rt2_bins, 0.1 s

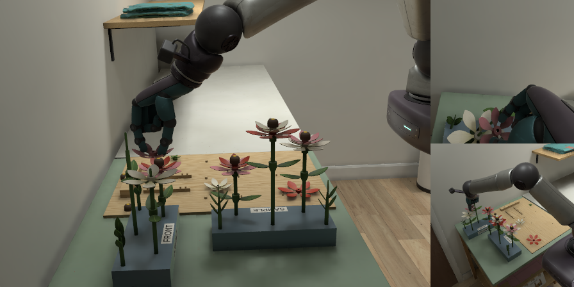R 685 271 246, 9 14 -99, 86 -50 1, 14, tips 15 26 125, 15 66 125, 7 44 69, -10 41 61, -22 40 56. Base. Camera 572 1075 532, 0 -94 -33, -100 1 -4

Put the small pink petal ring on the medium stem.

0 128 130 127 128 129 128 228 128 128 128 128 128 128 128 128 128 128 128 128 128 128 128 128 128 128
